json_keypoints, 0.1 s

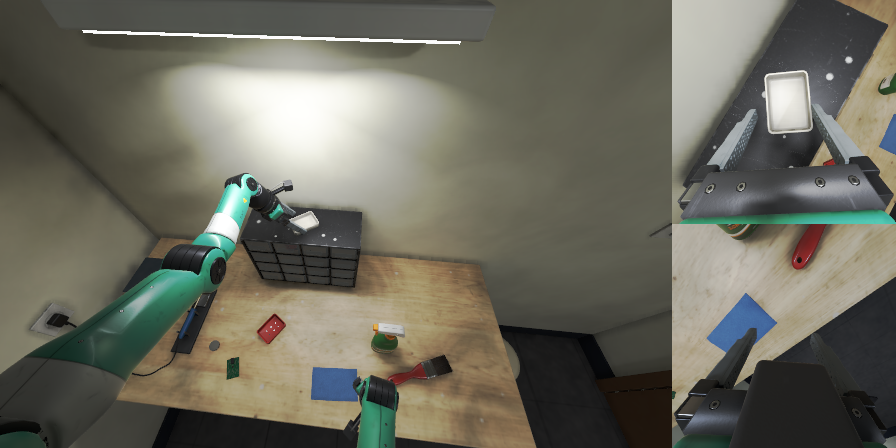R 335 24 102, 0 0 -100, 0 -100 0, 80. L 472 530 324, 50 -9 -86, -18 -98 0, 80. Base. Camera 248 58 943, 40 48 -78, 77 -64 0
{"right": {"points": [335.1, 23.5, 222.1, 335.1, 73.5, 102.1, 335.1, -26.5, 102.1]}, "left": {"points": [413.0, 540.3, 427.4, 463.4, 480.6, 323.6, 481.5, 579.0, 323.9]}, "base": [0.0, 0.0, 0.000]}

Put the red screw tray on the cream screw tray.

{"right": {"points": [335.1, 23.6, 222.2, 335.1, 73.6, 102.2, 335.2, -26.4, 102.2]}, "left": {"points": [403.8, 534.4, 452.4, 454.7, 475.0, 348.5, 471.9, 573.6, 348.9]}, "base": [0.0, -0.1, 0.000]}
